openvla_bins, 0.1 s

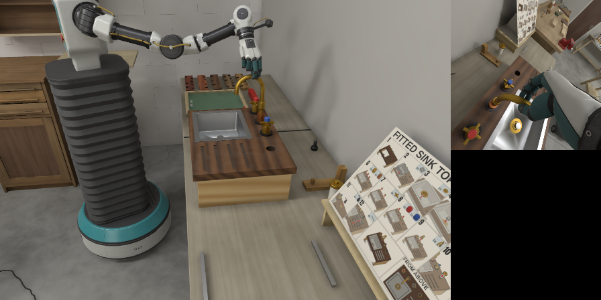R 114 -298 1258, 3 81 58, 23 56 -79, 11, tips 15 33 124, 23 59 125, 7 60 124, -10 43 56, -22 42 51. Base. Camera 786, 1 -84 -54

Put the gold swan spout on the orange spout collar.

128 130 129 128 128 128 1 128 128 128 128 128 128 128 128 128 128 128 128 128 128 128 128 128 128
